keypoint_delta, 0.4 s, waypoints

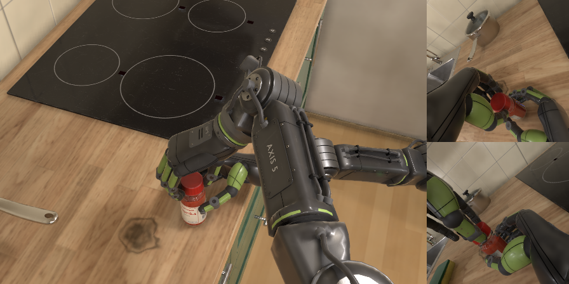R -28 684 487, -71 24 -67, -68 1 73, 35, tips 17 20 124, 21 70 126, 4 70 125, -12 69 122, -28 88 110. L -28 634 485, -1 100 -2, 100 1 0, 31, tips 16 -26 124, 21 -72 126, 3 -72 125, -12 -66 122, -27 -68 109. Camera 737, 1 74 67, 100 -1 0

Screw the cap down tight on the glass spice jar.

R500500499490501511510501489t499535488i500480494m500489496r500495499l500501500 L502500499474500475528502527t501477492i499516495m501509497r500500500l500500500
